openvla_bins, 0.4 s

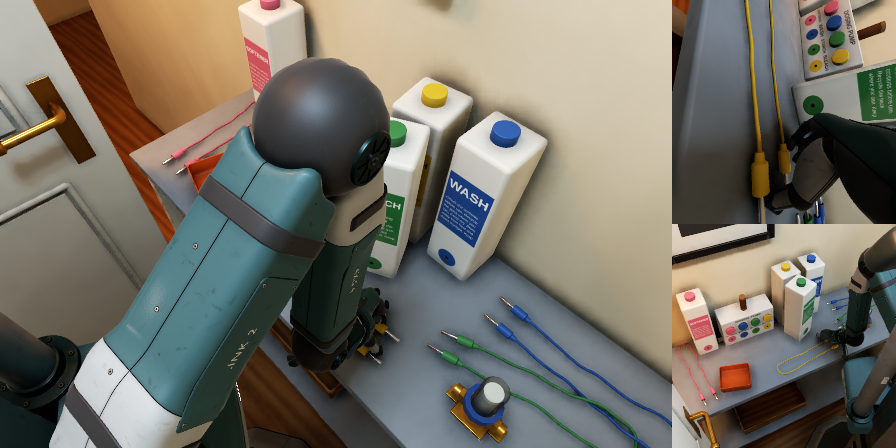R 85 189 807, 51 57 65, 13 -80 59, 23, tips 17 21 106, 17 73 108, 6 43 74. Base. Camera 760, -1 -60 -80

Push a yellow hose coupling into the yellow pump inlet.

128 128 128 128 128 128 38 129 132 128 128 121 128 128 128 128 128 128 128
